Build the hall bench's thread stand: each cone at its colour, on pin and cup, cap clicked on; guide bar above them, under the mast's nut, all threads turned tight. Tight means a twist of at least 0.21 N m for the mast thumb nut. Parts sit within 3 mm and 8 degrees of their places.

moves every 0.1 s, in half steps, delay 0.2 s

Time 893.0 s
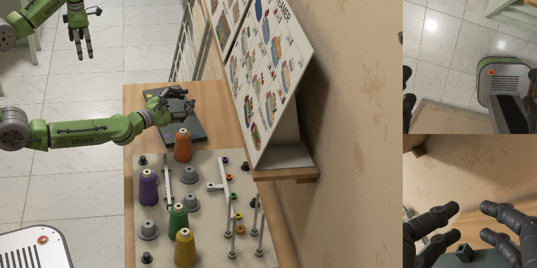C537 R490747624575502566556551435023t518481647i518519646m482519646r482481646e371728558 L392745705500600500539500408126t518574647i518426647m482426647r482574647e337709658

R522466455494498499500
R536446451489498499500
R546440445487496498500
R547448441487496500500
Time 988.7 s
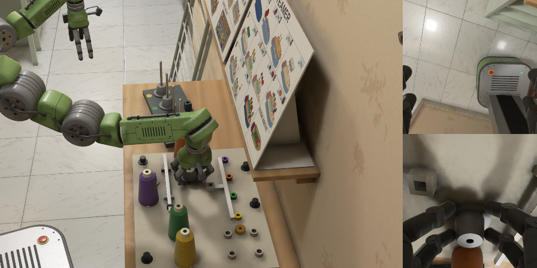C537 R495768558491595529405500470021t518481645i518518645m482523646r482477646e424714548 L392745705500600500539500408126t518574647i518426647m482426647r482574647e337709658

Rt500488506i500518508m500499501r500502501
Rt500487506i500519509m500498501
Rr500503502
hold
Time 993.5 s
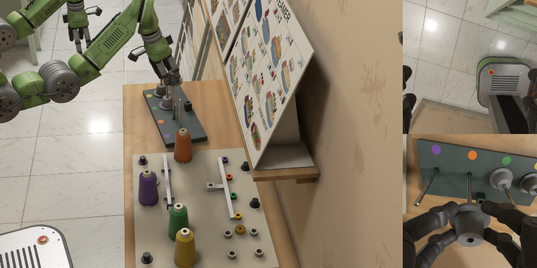C537 R476728630527595514453500588024t518480647i518520647m482522647r482478647e402705583 L392745706500600500539500408126t518574647i518426647m482426647r482574647e337709658

R499512497r500524491
R499512497502500501500m500476491
R498512499
R497514496
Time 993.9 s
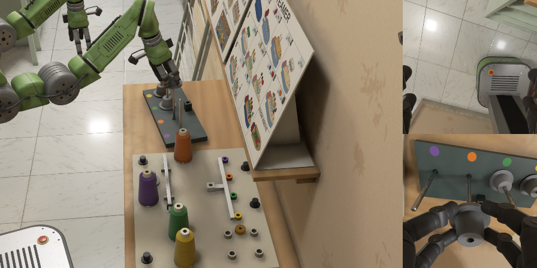C537 R476731630526595515453499588024t518480647i518520647m482522647r482478647e402706582 L392745706500600500539500408126t518574647i518426647m482426647r482574647e337709658

R498514499m500475490r500525490
hold
R498502499
Rm500474490r500526490
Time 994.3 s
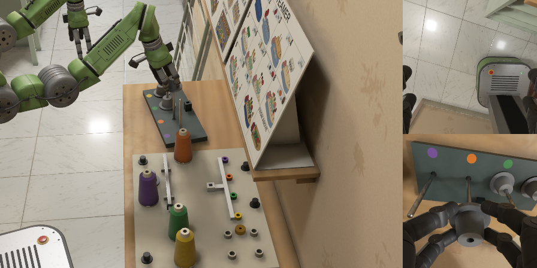C537 R476733630526595515453499588024t518480647i518520647m482522647r482478647e402708582 L392745706500600500539500408126t518574647i518426647m482426647r482574647e337709658

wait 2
R497514496m500473489r500526489
R497534496r500527489
R497560496
R499574497
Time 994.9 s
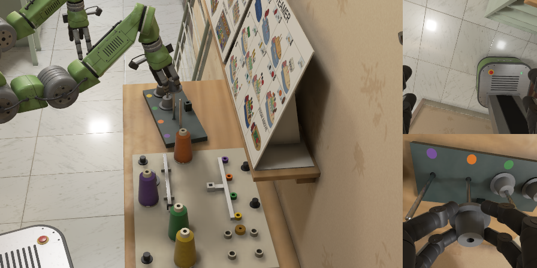C537 R475737629526595515453499588024t518480647i518520647m482522647r482478647e401710581 L392745706500600500539500408126t518574647i518426647m482426647r482574647e337709658

R499586497m500472489
R499588497498500499500m500472488r500528489
R496578498r500528488
R496562498
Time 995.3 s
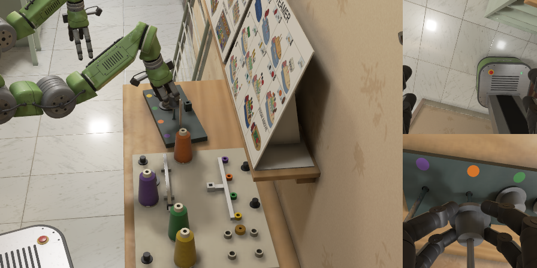C537 R476754629526596515453499588024t518480647i518520647m482522647r482478647e398718579 L392745706500600500539500408126t518574647i518426647m482426647r482574647e337709658

R496542498m500471488r500529488
R499526497t500497500i500502500m500474488r500526489
R499512497t500491500i500508500m500479490r500520490
Rt500487500i500512500m500486492r500514492
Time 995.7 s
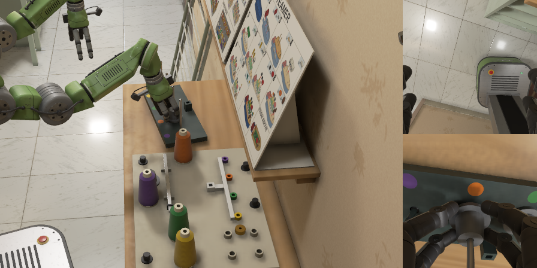C537 R475764629526596514453500588025t518480647i518521647m482522647r482478647e396721579 L392745706500600500539500408126t518574647i518426647m482426647r482574647e337709658

Rm500488493r500512493
Rm500489494r500510494
Rm500491496r500509496
Rm500493497r500507497
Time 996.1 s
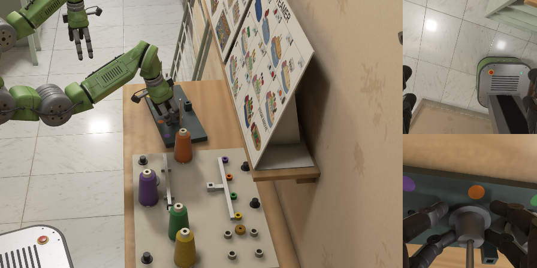C537 R475765629526595514453500588049t518467647i518532647m482522644r482478644e396722578 L392745706500600500539500408126t518574647i518426647m482426647r482574647e337709658

Rm500495498r500505498
Rm500496499r500503499
Rm500498500r500501500
Rm500500501r500500501
Rm500502501r500498501
Rm500503501r500497502
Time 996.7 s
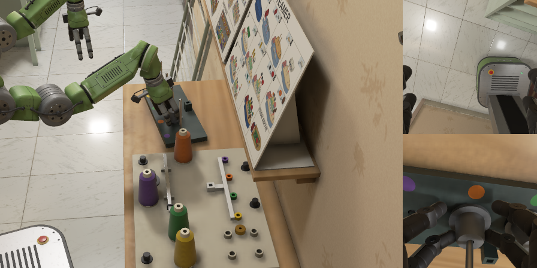C537 R475765629526595514453500588050t518467647i518533647m482524644r482476644e396722578 L392745706500600500539500408126t518574647i518426647m482426647r482574647e337709658

Rm500505501r500495502
Rm500507502r500493502
Rm500506501r500494501
Rm500504501
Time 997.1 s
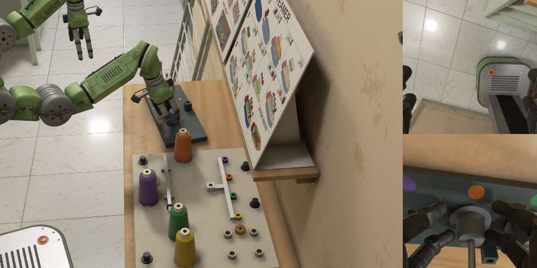C537 R475765629526595514453500588050t518467647i518533647m482527646r482472646e396722578 L392745706500600500539500408126t518574647i518426647m482426647r482574647e337709658

hold
hold
Rm500501500
R491496496
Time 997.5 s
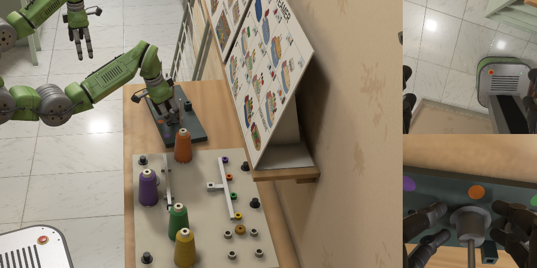C537 R475765629526595514453500588050t518467647i518533647m482532647r482468647e396722578 L392745706500600500539500408126t518574647i518426647m482426647r482574647e337709658

R475490487
R461486476500504500500
R449480463500508500500e462514474
R452476453499516502500e464514473
R470478445500530504500
